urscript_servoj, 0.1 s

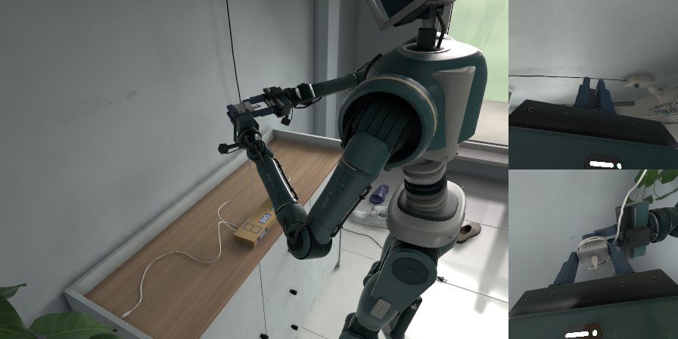R joints 60 48 -74 109 -165 -1 -143, 526 -22 393, 52 86 0, -82 49 -29, 56. L joints 20 16 -33 105 -30 -7 -36, 567 29 396, 80 -51 31, -26 18 95, 14. Torso joints 486. Base. Camera -104 895 809, 49 -71 -50, -84 -53 -8
servoj([1.0451, 0.8341, -1.2979, 1.9009, -2.8799, -0.0099, -2.4950]) # right
rq_move(125) # right
servoj([0.3559, 0.2760, -0.5713, 1.8270, -0.5213, -0.1222, -0.6241]) # left
rq_move(223) # left
set_torso([0.486])
set_base([0.000, 0.000, 0.0000])

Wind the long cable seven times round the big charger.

rq_move(254) # left
